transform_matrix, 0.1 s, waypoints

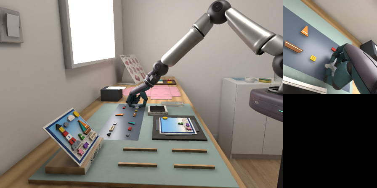R 566 -355 834, 3 -1 -100, 95 -31 3, 8, tips 17 30 107, 18 64 108, 6 43 74, -10 41 66, -21 39 60. Base. Camera 703 597 1123, -16 -96 -22, -99 17 -2
matrix: 0.308 0.951 0.029 0.566 0.951 -0.308 -0.006 -0.355 0.004 0.029 -1.000 0.834; gripper: 0.008; thumb: 0.017 0.030 0.107; index: 0.018 0.064 0.108; middle: 0.006 0.043 0.074; ring: -0.010 0.041 0.066; little: -0.021 0.039 0.060
base: 0.000 0.000 0.000

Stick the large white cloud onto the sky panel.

matrix: 0.308 0.951 0.028 0.566 0.951 -0.308 -0.008 -0.355 0.001 0.029 -1.000 0.832; ring: -0.010 0.040 0.066; little: -0.021 0.039 0.059
